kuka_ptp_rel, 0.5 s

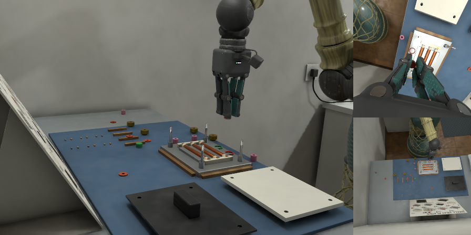R joints 157 6 14 107 -13 -53 -64, 690 -146 139, -1 -1 -100, 99 -13 0, 13. Torso joints 421. Base. Camera 1327 525 342, -56 -79 -24, -82 57 3

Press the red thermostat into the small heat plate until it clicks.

PTP_REL {A1 -0.20, A2 0.58, A3 1.72, A4 -0.07, A5 -1.41, A6 -0.47, A7 2.17}
GRIP(0.3)
